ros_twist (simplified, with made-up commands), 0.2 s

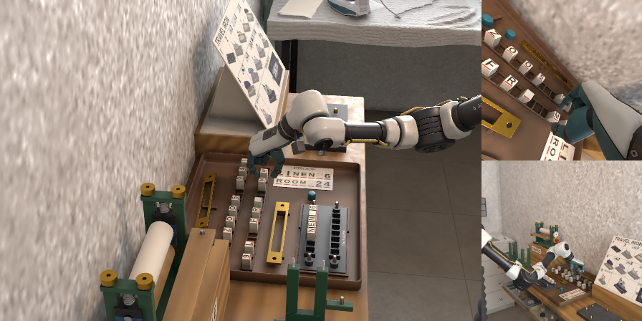R 471 -563 929, -11 -16 -98, 85 -52 -1, 16, tips 15 25 124, 15 69 125, 6 44 74, -10 40 66, -21 39 59. Base. Camera 1086 720 1874, -33 -77 -54, -92 40 -1

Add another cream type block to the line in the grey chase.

twist: {linear: {x: 0.009, y: -0.236, z: 0.002}, angular: {x: 0.08, y: -0.05, z: 0.00}}
gripper: {position: 0.016}
thumb: {thumb_x: 0.000, thumb_y: 0.000, thumb_z: 0.000}
index: {index_x: 0.000, index_y: 0.000, index_z: 0.000}
middle: {middle_x: 0.000, middle_y: 0.000, middle_z: 0.000}
ring: {ring_x: 0.000, ring_y: 0.000, ring_z: 0.000}
little: {little_x: 0.000, little_y: 0.000, little_z: 0.000}
cmd_vel: {linear: {x: 0.000, y: 0.000}, angular: {z: 0.00}}
